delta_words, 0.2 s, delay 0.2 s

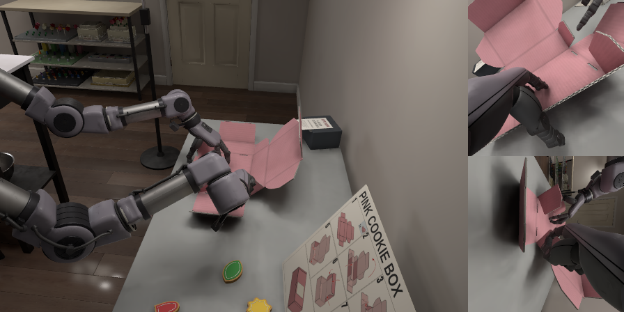R 61 641 741, 63 70 33, -47 0 88, 0, tips 32 78 95, 26 110 121, 5 40 64, -11 38 59, -27 36 54. L -75 686 975, -6 99 -9, -99 -5 14, 96, tips 16 12 121, 25 -98 127, 5 -107 124, -16 -106 122, -40 -102 103. Base. Camera 1506, 1 56 83, 100 -2 0

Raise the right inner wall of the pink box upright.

R right 2 down 7 near 17 tipaway 0t500500500i500500500m500500500r500500500l500500500 L left 5 down 7 near 1 tipleft 2 close 1t500500500i500497499m500504502r500500500l500499500
